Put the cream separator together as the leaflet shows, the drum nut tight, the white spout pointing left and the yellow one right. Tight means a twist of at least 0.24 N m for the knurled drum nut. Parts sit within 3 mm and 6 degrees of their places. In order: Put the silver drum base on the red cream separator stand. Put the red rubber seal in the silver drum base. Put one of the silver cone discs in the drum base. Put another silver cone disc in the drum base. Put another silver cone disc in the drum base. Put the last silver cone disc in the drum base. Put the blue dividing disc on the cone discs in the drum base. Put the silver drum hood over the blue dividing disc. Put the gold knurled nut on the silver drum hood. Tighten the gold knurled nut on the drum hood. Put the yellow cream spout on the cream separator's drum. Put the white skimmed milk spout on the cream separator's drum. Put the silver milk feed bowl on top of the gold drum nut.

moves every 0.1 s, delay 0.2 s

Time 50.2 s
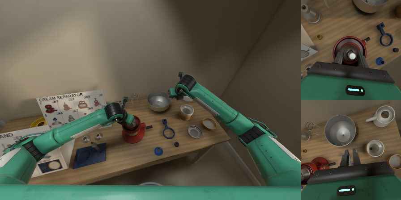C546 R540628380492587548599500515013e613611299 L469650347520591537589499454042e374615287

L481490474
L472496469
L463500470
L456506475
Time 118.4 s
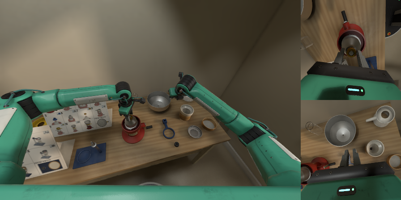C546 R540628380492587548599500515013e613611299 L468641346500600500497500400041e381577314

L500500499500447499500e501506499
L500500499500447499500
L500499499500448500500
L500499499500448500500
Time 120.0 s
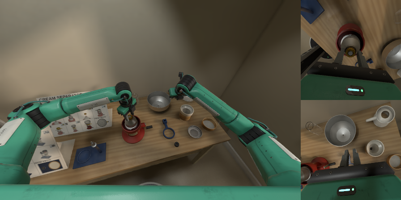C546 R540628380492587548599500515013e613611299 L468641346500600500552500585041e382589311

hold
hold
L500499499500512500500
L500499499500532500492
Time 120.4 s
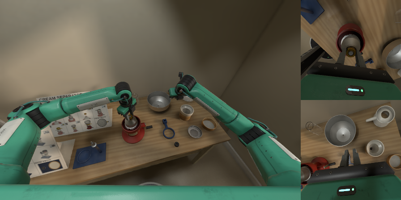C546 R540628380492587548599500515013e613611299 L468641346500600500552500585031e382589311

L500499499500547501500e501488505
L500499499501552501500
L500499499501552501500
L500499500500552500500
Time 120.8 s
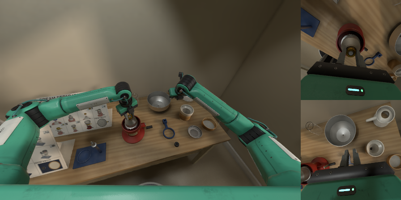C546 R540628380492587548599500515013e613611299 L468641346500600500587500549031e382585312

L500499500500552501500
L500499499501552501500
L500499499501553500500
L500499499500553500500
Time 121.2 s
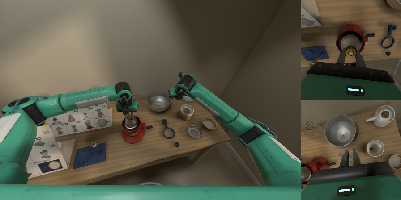C546 R540628380492587548599500515013e613611299 L468641346500600500596500473031e381582313

L500499500501553501500e501489504
L500499500501552501500
L500499500501552501500
L500499500501552501500
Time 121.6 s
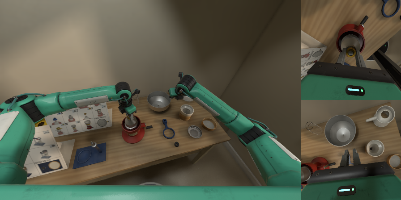C546 R540628380493587548599500515013e613611299 L468641346500600500549499413031e381578314

L500499500501552501500
L500499500501553501500
L500499500501553500500
L500499500501552500500
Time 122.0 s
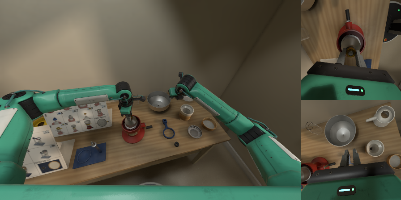C546 R540628380492587548599500515013e613611299 L468641346500600499474499404030e381575314

L500499500501553500500e500490502
L500499500501553500500
L501499500501553500500
L501499500501553501500
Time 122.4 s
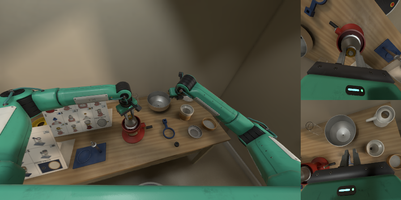C546 R540628380492587548599500515013e613611299 L468641346500600499413500450031e381572315

L501499499501554501500
L501499498501555500500
L500499498500543500500
L500499499500521500500
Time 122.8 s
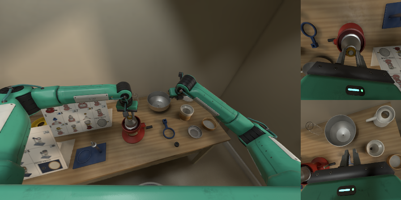C546 R540628380492587548599500515013e613611299 L468641346500600500403500525031e381570315

hold
hold
L500499499500493500500
L500499499500487500514
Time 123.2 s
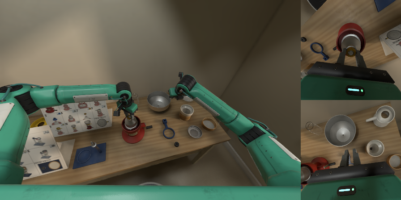C546 R540628380492587548599500515013e613611299 L468641346500600500414500551031e381570315

L500499499500490500510
hold
hold
L500499499500496500500
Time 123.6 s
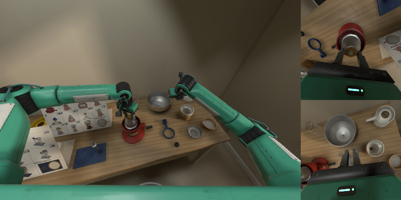C546 R540628380492587548599500515013e613611299 L468641346500600500408500539041e381570315

L500499499500477500500
L500499499500456499500e501503500
L500499499500446499500
L500499498500445500500
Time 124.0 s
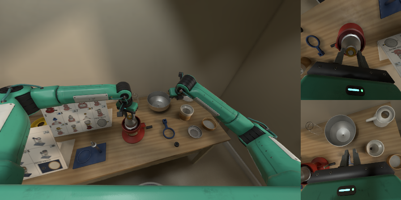C546 R540628380492587548599500515013e613611299 L468641346500600500401500517041e381571315

L500499498500445500500
L500499499500445499500
L500499499500445499500
L500500499500444499500e502505500
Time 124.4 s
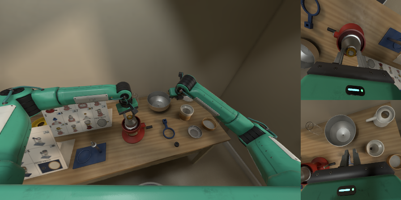C546 R540628380492587548599500515013e613611299 L468641346500600500421500439041e381574315

L500499499500444500500
L500499499500448500500
L500500499500468500500
L500499499
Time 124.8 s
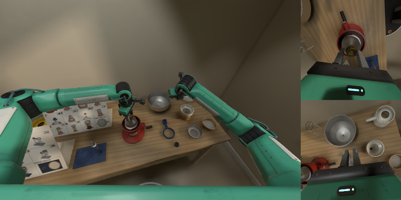C546 R540628380492587548599500515013e613611299 L468641346500600500491500400041e381576314

hold
L500499499500500500500
hold
L500498499
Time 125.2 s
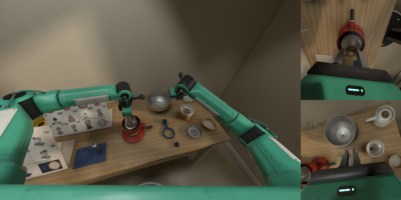C546 R540628380492587548599500515013e613611299 L468641346500600500510500401041e381577314

L500490499501500499500
L500481499501497498500
L496475500501490496500
L491472504501482493500
L482473510502476491500
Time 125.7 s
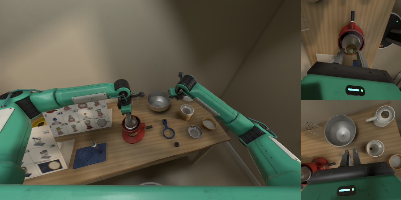C546 R540628380492587548599500515013e613611299 L468634346503600501517500401041e379574313

L474477515504473490472
L468485520506471490500
L464492524507470490500
L463500527508469490500
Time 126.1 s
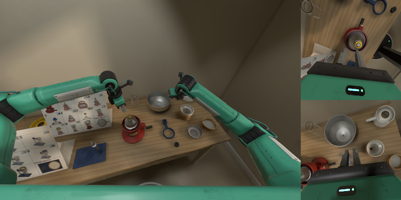C546 R540628380492587548599500515013e613611299 L457625353515598510554501416013e367572303

L463507527509469491500
L464512526510470493500e483505477
L466513524510471494500
L469513520510474495500
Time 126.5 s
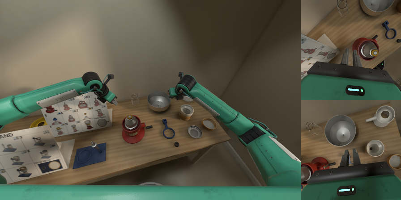C546 R541628380492587548599500515013e613611299 L442628365518594530586500448013e358574292

L474512516509479497500
L480509512507483499500
L486506509505487499500
L493503504
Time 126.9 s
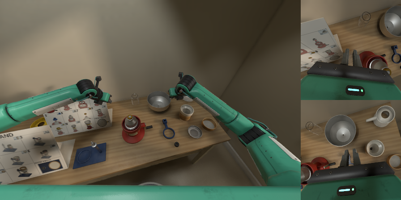C546 R541628380493587548599500515013e613611299 L430633373510588546598500479013e355577286

L498501500501498500500
hold
hold
hold
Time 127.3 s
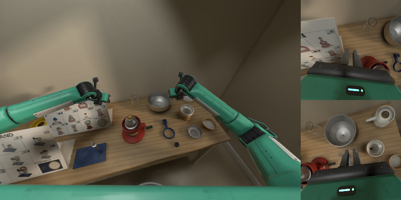C546 R541628380493587548599500515013e613611299 L428635374508587549599499486013e354578285

hold
hold
L502499499
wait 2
L500498499
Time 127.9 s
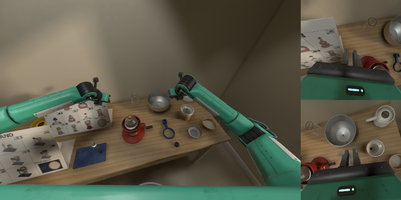C546 R541628380493587548599500515013e613611299 L428635374508587549599499485013e354578286

hold
B499501500
B498505499
B496511497
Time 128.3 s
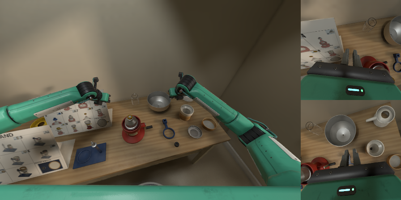C546 R540628380492587548599500515013e613611299 L428634374508587549599499485013e354578285

B493518496
B491524495
B489529494
B487534493
